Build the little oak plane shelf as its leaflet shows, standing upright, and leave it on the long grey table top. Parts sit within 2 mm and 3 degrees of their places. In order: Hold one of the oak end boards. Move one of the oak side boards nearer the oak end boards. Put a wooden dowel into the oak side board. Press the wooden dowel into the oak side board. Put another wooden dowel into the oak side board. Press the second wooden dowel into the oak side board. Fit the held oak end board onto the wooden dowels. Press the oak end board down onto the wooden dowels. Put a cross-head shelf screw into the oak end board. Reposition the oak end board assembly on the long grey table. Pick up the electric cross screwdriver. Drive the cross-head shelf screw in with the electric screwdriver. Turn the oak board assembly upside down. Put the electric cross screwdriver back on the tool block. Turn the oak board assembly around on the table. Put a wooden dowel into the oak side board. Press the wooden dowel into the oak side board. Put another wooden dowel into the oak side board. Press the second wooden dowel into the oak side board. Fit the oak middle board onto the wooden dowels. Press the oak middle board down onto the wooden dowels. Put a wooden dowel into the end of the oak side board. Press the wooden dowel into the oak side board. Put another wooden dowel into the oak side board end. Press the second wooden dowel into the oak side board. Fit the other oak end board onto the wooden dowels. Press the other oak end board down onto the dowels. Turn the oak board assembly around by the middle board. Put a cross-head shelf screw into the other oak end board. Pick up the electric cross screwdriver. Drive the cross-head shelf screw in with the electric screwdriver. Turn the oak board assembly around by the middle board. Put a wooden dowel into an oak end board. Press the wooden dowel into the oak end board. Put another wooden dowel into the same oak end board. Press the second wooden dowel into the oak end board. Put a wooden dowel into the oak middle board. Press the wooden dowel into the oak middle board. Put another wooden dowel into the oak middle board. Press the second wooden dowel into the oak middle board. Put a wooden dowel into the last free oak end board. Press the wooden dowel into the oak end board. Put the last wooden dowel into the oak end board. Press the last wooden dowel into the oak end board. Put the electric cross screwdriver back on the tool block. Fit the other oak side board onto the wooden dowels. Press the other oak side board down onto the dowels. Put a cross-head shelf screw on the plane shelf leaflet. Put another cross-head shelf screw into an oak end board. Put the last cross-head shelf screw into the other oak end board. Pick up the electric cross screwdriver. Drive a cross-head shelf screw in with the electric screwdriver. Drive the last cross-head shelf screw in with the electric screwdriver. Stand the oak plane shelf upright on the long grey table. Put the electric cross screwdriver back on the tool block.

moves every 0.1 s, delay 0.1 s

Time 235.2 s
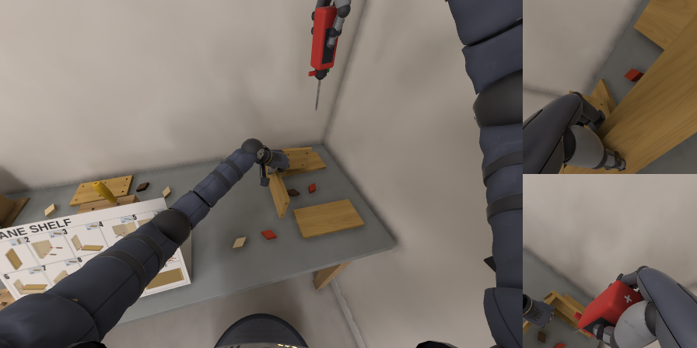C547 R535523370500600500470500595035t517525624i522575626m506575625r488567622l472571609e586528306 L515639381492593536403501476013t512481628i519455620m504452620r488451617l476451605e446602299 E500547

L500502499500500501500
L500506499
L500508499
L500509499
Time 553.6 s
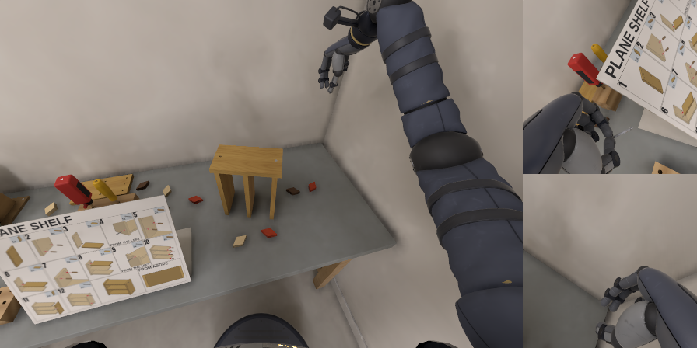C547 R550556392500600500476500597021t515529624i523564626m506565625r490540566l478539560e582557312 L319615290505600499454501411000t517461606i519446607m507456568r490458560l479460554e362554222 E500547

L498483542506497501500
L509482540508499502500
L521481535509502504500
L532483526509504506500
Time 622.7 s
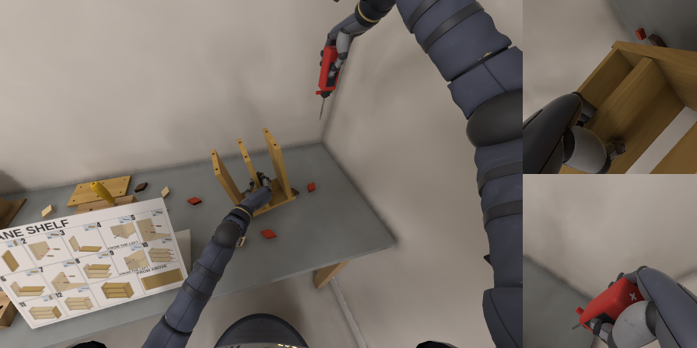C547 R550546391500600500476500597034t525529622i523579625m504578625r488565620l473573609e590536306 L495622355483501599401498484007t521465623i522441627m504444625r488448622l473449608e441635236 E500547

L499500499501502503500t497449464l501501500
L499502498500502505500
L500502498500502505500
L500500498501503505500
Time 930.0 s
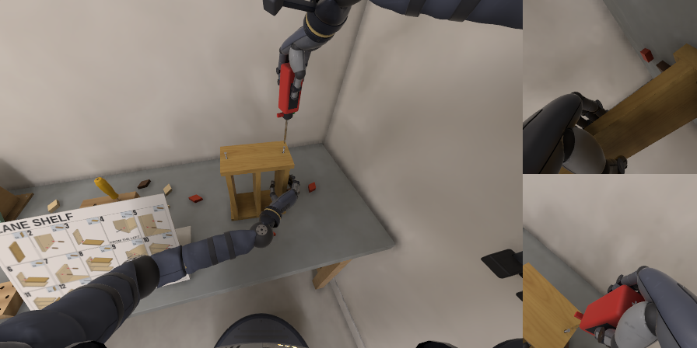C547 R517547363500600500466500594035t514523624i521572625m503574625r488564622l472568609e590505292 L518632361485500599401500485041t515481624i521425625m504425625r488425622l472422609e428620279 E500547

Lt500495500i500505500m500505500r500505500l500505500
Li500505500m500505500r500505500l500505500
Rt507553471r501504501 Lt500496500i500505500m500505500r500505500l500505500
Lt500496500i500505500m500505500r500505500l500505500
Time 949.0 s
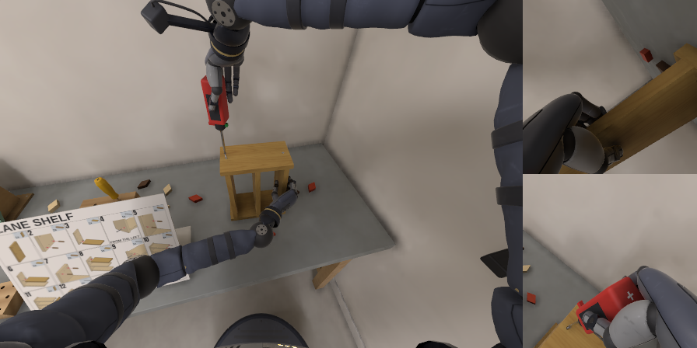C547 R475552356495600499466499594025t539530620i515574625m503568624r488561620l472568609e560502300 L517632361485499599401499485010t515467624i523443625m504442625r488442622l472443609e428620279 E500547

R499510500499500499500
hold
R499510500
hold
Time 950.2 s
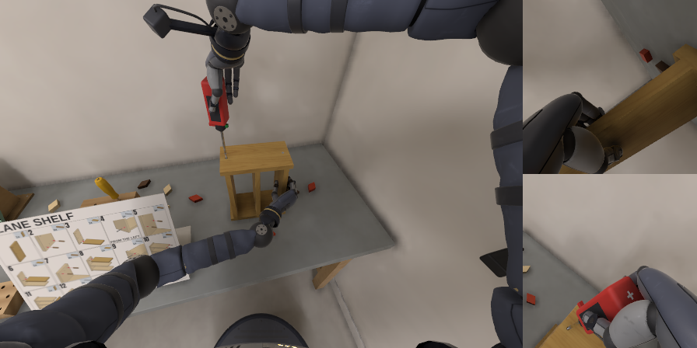C547 R475553356494600500465498594025t539530620i515574625m503568624r488561620l472568609e560503300 L517632361485500599401499485010t515467624i520442625m504442625r488442622l471443609e428620280 E500547

R499516500
R499517500
hold
Lt503467485i500517493l503505499
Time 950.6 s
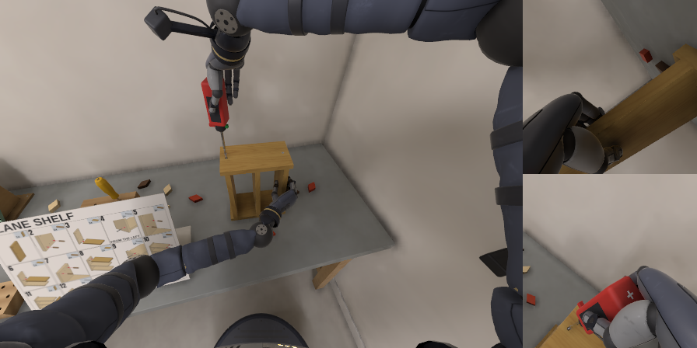C547 R475554356494600500465498594025t539530620i515574625m503568624r488561620l472568609e561503301 L517632361485500599401499485010t515467624i520442625m504442625r488442622l471443609e428620280 E500547

R499516501
hold
hold
hold
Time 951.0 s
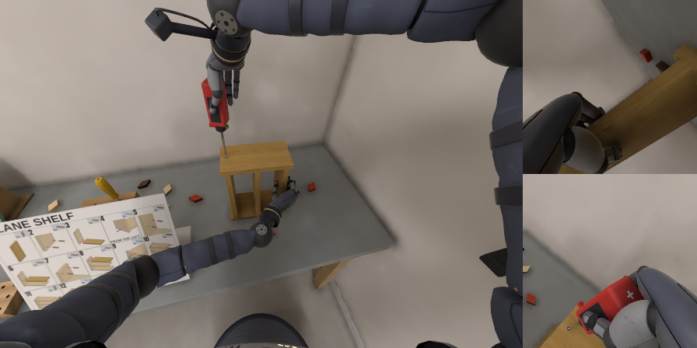C547 R475554357494600500465498594026t539530620i515574625m503568624r488561620l472568609e561503301 L517632361485500599401499485010t515467624i520442625m504442625r488442622l472443610e428620280 E500547

hold
Rt492546471
hold
Rt490546472
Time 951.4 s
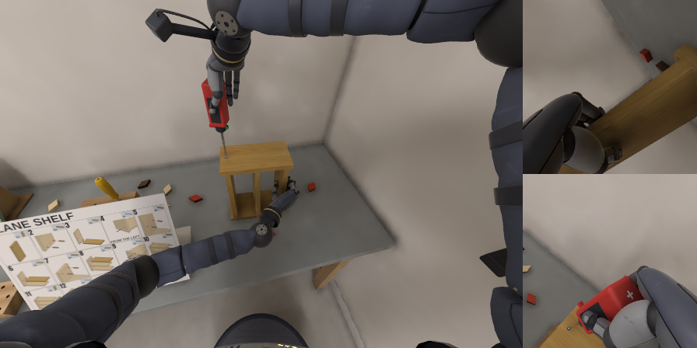C547 R475554357494600500465498594025t540531620i515574625m503568624r488561620l472568609e561503301 L517632361485499599401499485010t515467624i520442625m504442625r488442622l472443610e428620280 E500547

Rt487546472
Rt486546472
Rt485546472
hold
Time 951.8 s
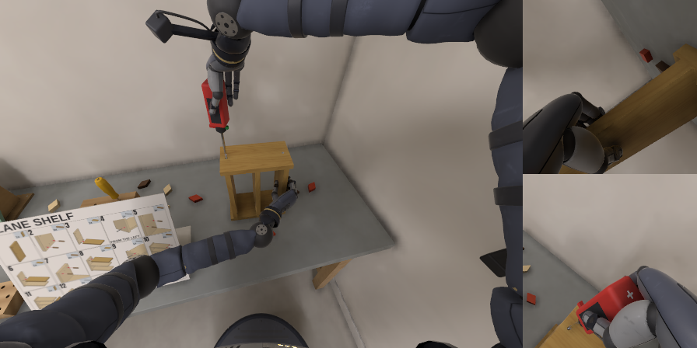C547 R475555357494600500465498594025t539530620i515574625m503568624r488561620l472568609e561503301 L517632361485499599401499485010t515467624i520442625m504442625r488442622l472443610e428620279 E500547

hold
hold
hold
hold
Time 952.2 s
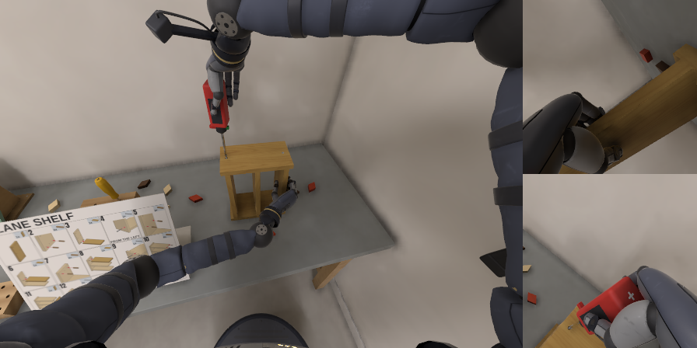C547 R475555356494600499465498594027t536530621i515575625m503570625r488561620l472568609e561503301 L517632361485499599401499485010t515467624i520442625m504442625r488442622l472443610e428620280 E500547

hold
hold
hold
hold
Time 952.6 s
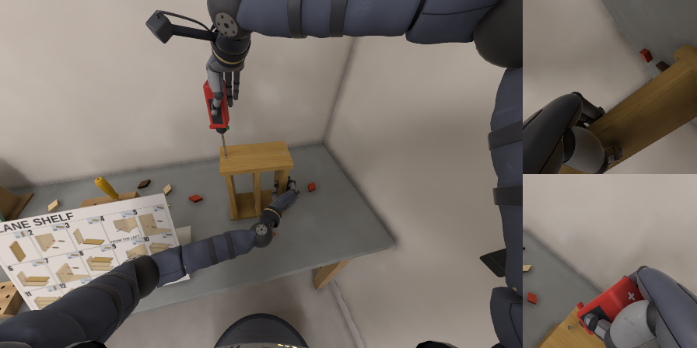C547 R475555356494600499465499594028t535529621i515575625m503570625r488561620l472568609e561503301 L517632361485499599401499485010t515467624i520442625m504442625r488442622l472443610e428620279 E500547

hold
Lt504467485m500508497l501505498
hold
hold
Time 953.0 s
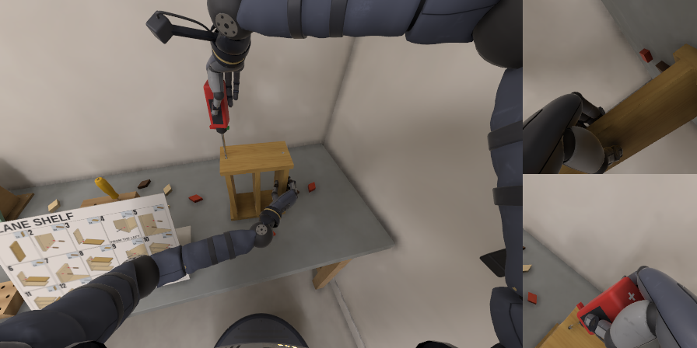C547 R475555356494600499465499594028t534529621i515575625m503570625r488561620l472568609e561504301 L517632361485500599401499485010t515467624i520442625m504442626r488442622l472443609e428620279 E500547

hold
hold
Lt504468486i499516493
hold
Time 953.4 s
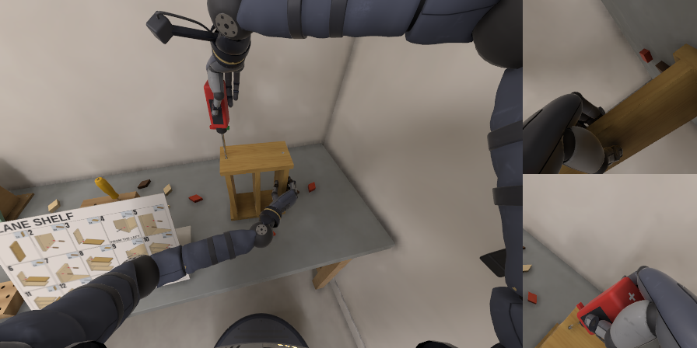C547 R475555356494600499465499594029t534529621i515575625m503571625r488561620l472568609e561504301 L517632361485500599401499485010t515467624i520442625m503442626r488442622l472443609e428620279 E500547

hold
hold
hold
hold
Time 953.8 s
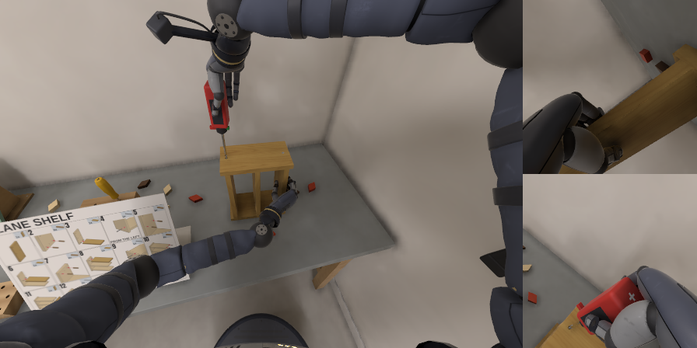C547 R475555356494600499465499594029t534529621i515575625m503571625r488561620l472568609e561504301 L517632361485500599401499485010t515467624i519442625m503442626r488442622l471443609e428620279 E500547

hold
R499511500e496499499
R499513501
R499514501
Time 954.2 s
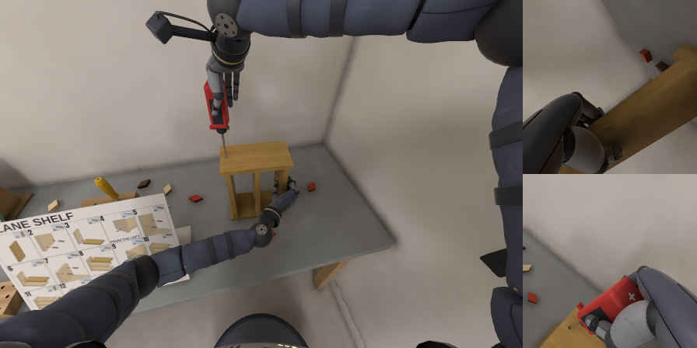C547 R475555356494600499465499594029t533529621i515575625m503571625r488561620l472568609e560503300 L517632361485500599401499485010t515467624i519442625m503442626r488442622l471443609e428620279 E500547

R499515501
R499516501
R499517501
R500518501
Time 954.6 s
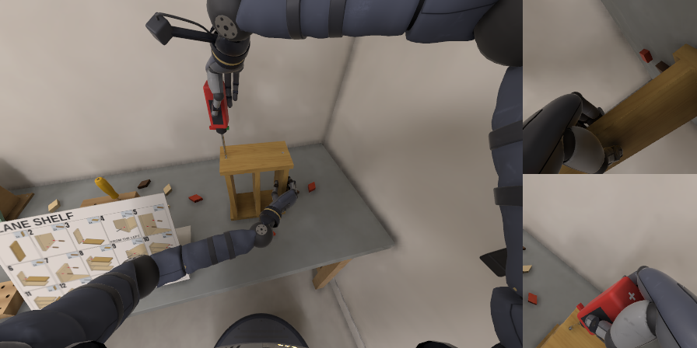C547 R475555356494600500465498594029t533529621i516575625m503571625r488561620l472568609e560503301 L517632361485500599401499485010t515467624i519442625m503442626r488442622l471443609e428620280 E500547

R500519502
R500520502
R499521502
R499522502
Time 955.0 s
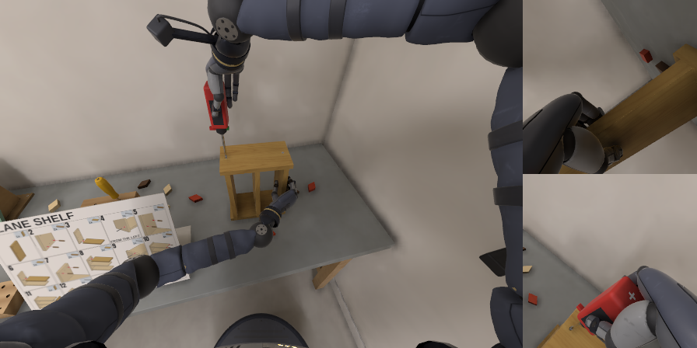C547 R475556357493600500465498593030t532529622i516575625m503571625r488561620l472568609e560503301 L517632361485500599401499485010t515467624i519442625m503442626r488442622l472443609e428620280 E500547

hold
R500523502
R500524502
R500525502
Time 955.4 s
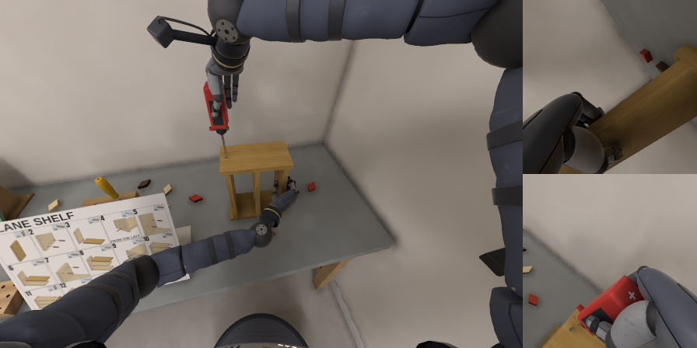C547 R474556357493600500464497593030t532528622i516575625m504572625r488561620l472568609e560504301 L517632361485500599401499485010t515467624i519442625m503442626r488442622l472443609e428620280 E500547

R500526502
R500527502
R500528502
R500528503
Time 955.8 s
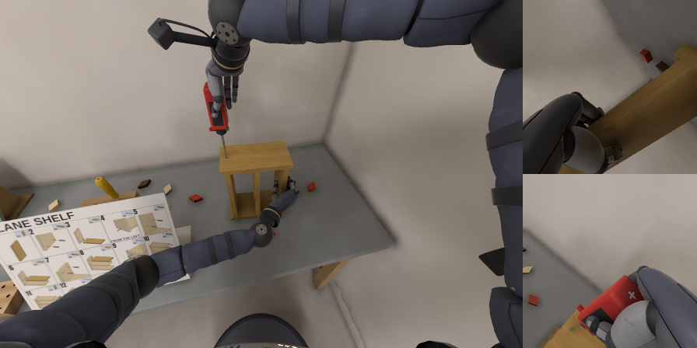C547 R474556357492600500464497593030t532528622i516575625m504572625r488561620l472568609e560504302 L517632361485500599401499485010t515467624i519442625m503442626r488442622l472443609e427620280 E500547

R500529503 Lt503468486i501516494r500503499
hold
hold
hold
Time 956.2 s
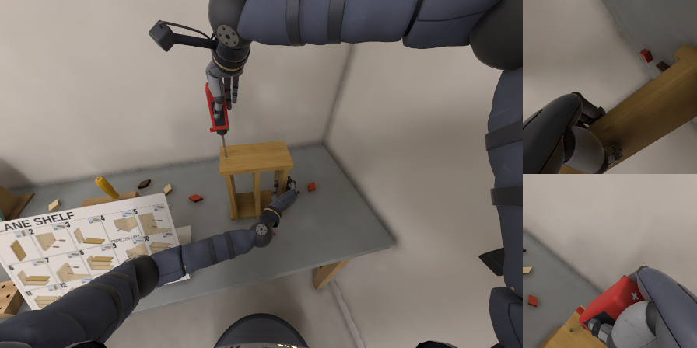C547 R474557357492600501464497593032t527527622i517575625m504573625r488561620l472568609e560504302 L517632361485499599401499485010t515467624i521442626m503442626r488442622l472443609e428620280 E500547

Lt502469487i499515494r500503499l501505498
Li499514494
R500527502 Lt501470487
hold
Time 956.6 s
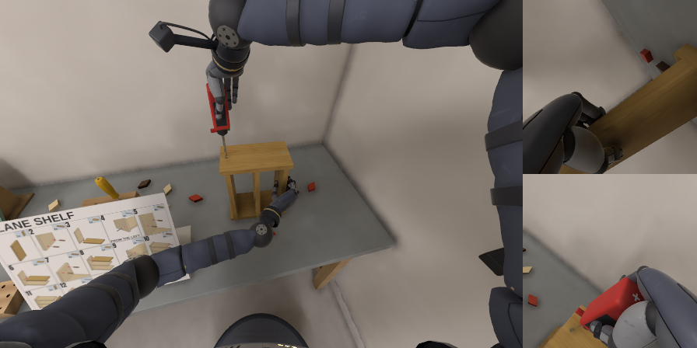C547 R474557357492600501464497593034t523526622i517575625m504575625r488561620l472568609e560504302 L517632361485499599401499485010t515467624i521442625m503442626r487442622l472443609e427620280 E500547

hold
Lt502468486i499515494
hold
hold
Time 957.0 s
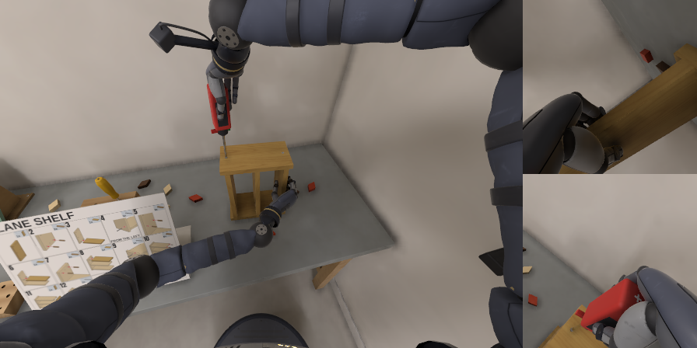C547 R474557357493600501464497593035t519526622i518575625m505576625r488561621l472568609e560504302 L517632361485499599401499485010t515467624i521442625m503442626r487442622l472443609e427620280 E500547

Rt515550469
Rt518550469
hold
Rt508550469
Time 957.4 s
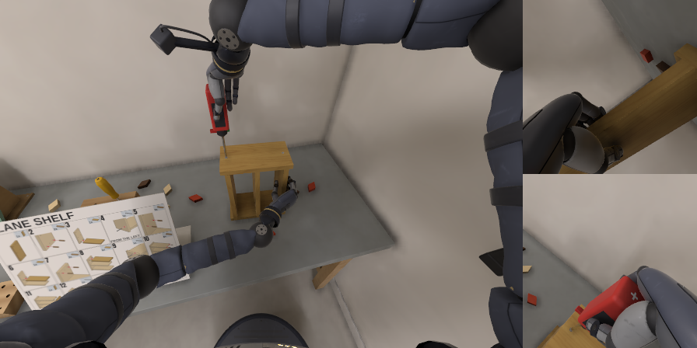C547 R474558357493600501464497593030t535527621i517574624m505570624r488561620l472568609e560504302 L517632361485499599401499485010t515467624i522443625m503442626r487442622l472443609e428620280 E500547

Rt501548471
Rt494546472
hold
hold
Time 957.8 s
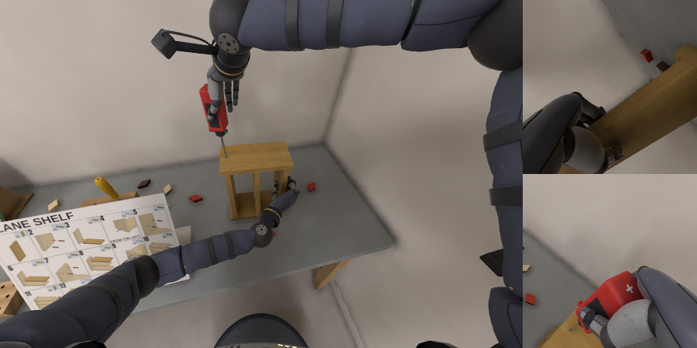C547 R475559357494600501464496593022t546532618i516572624m504566623r488561620l472568609e560504302 L517632361485499599401499485010t515467624i522443625m503442626r487442622l472443609e428620280 E500547

hold
R499519499
R499520499
R500521499
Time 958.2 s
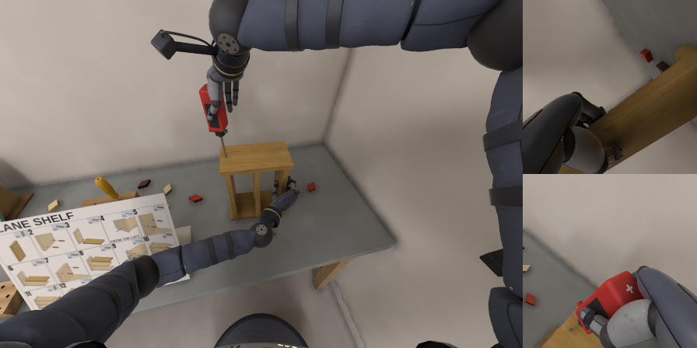C547 R474559357494600502464496593022t546532618i516572624m504566623r488561620l472568609e560504302 L517632361485499599401499485010t515467624i522443625m503442626r487442622l472443609e428620280 E500547

R500522499
hold
R500523500
hold
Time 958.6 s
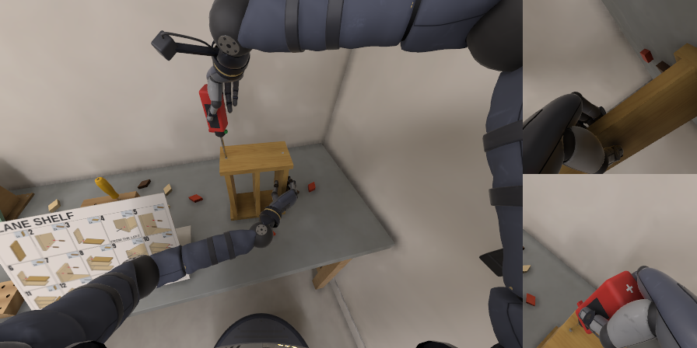C547 R474559357493600502464496593022t546532618i516572624m504566623r488561620l472568609e560504302 L517632361485499599401499485010t515467624i522443625m503442626r487442622l472443609e428620280 E500547

R500523500
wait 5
R500523500 Lt501469486m501508496r500504499l500504499
hold
hold
Lt501467485
R500523500 Lt501466485i498516494r501504498l501505499
hold
R500523500 Li499516493m501509496
Lt501467485m501508496
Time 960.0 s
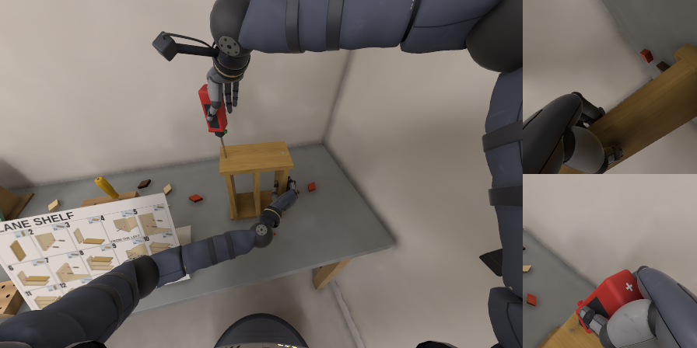C547 R474560357493600502464496593022t547532618i516572624m504566623r488561620l472568609e560505302 L517632361485499599401499485010t515468624i521443625m505442625r487442622l472444609e428620280 E500547

hold
Lt501468486i499515494m500507497r500503499l501505498
Lt501466485m500508497
Lt501465484i498516493
R500523500
Lt501466485r501504499
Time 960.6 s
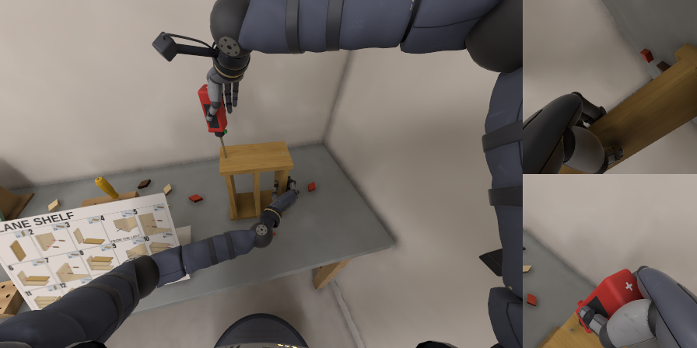C547 R474560357493600502464496593022t547533618i516572624m504566623r488561620l472568609e560505302 L517632361485499599401499485010t515467624i521443625m505442626r487442622l472444609e428620280 E500547

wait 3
Lt501467486i499515494
hold
hold
Rt485544474
hold
hold
Lt500468486i500514494m500507497
Rt486544474
hold
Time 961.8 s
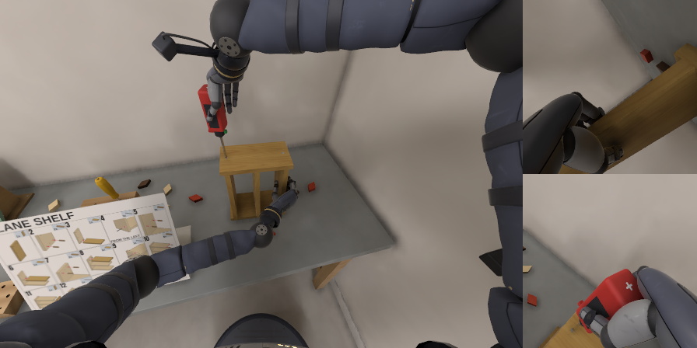C547 R474560357493600501464496593022t546533618i515572624m504567623r488561620l472568609e560505302 L517632361485499599401499485010t515468625i520443625m505442626r488442622l472444609e428620280 E500547

hold
R501524501 Lt501467485i500515494r500505498
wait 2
R499513500
R498505500e492498499
R498504501e493497499
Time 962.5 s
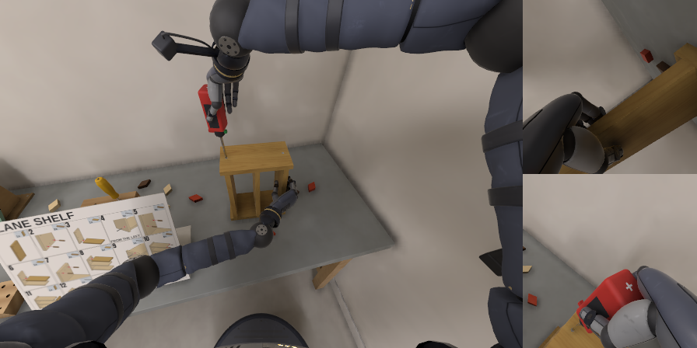C547 R474560357493600501464497593022t545532618i515573624m504567624r488561620l472568609e560505302 L518632361485499599401499485010t515468625i521443625m505442626r487442622l472444609e428620280 E500547

R499504499
hold
hold
R500492499
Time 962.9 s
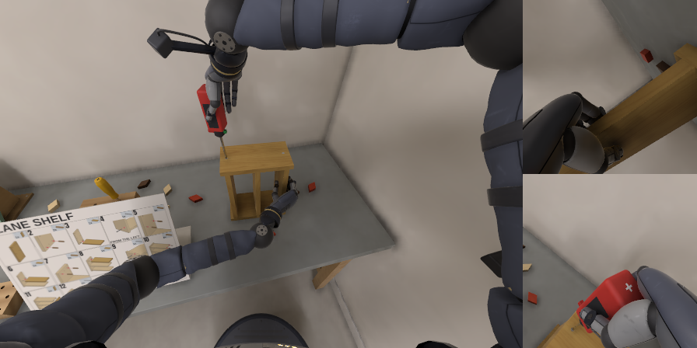C547 R474559356494600500465498594022t545533618i515573624m504567624r488561620l472568609e559504301 L518632360485499599401499485010t515468625i521443625m505442626r487442622l472444609e428620279 E500547

R500482499
R500484499
R500493499
hold
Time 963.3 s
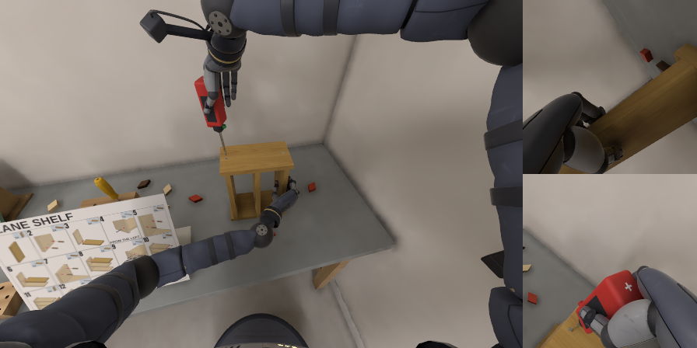C547 R474555356495600499466500594021t546533618i515572624m504565623r488561620l472568609e559503300 L518632360485499599401499485010t515468625i521443625m505442626r487442622l472443609e428620279 E500547

hold
hold
hold
R499500500
hold
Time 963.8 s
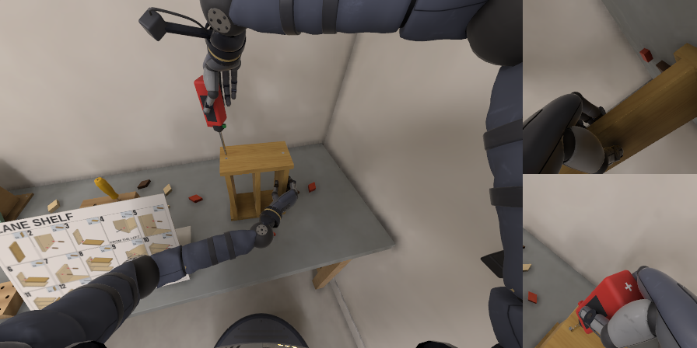C547 R474554356495600498466500594021t546533618i515572624m504565623r488561620l472568609e559503300 L518632361485499599401499485010t515468625i521443625m505442626r487442622l472443609e428620279 E500547

hold
hold
R512497502
R526494505501499499500
R536491507e528498494
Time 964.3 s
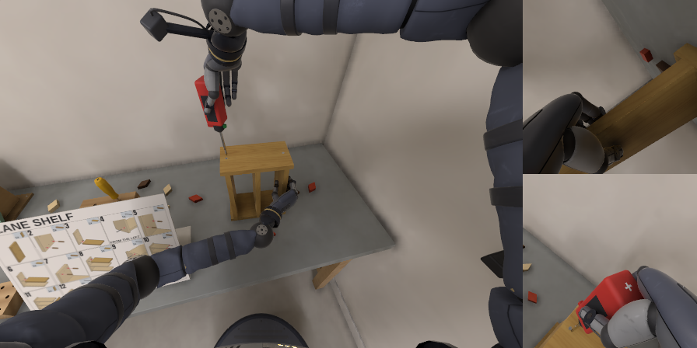C547 R476554356496600498466500594020t546533618i515572624m504565623r488561620l472568609e560503300 L518632360485499599401499485010t515467625i521443625m505442626r487442622l472443609e428620279 E500547

R540490508500499499500e530498493
R541490508500498498500e532501494
R540491508501498498500e531502494
R535492507e525503494
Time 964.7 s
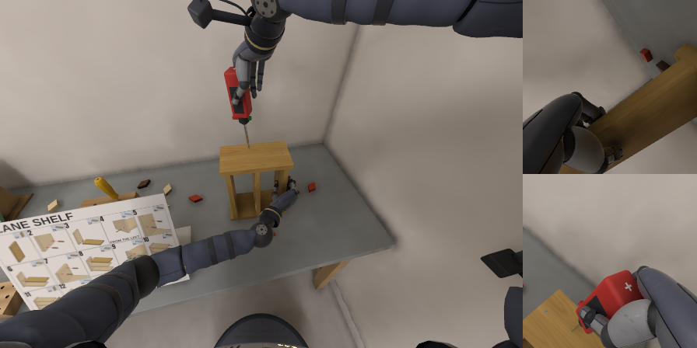C547 R493551360498600499464500593020t546533618i515572624m504565623r488561620l472568609e573503298 L518632361485499599401499485010t515467625i521443625m505442626r487442622l472443609e428620279 E500547

R527493505500499499500e518503495
R514496502
R503498501
hold
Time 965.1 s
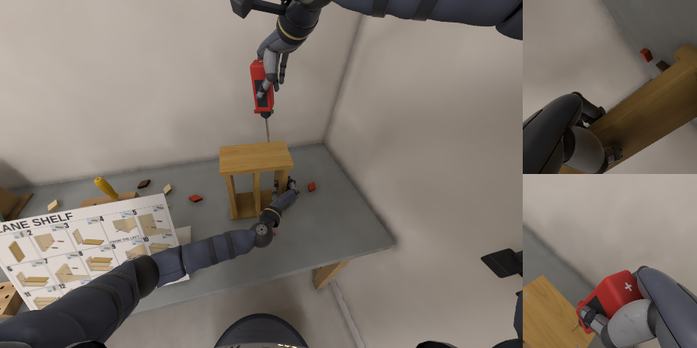C547 R505548362499600500462500593020t546533618i515572624m504565623r488561620l472568609e582504295 L517632361485499599401499485010t515468625i521443625m505442626r487442622l472443609e428620279 E500547

hold
R515496503500505500500 L493492499501500494500
R531494507500509500500 L488484498501500489500
R541491509500511500500 L486479499502500487500
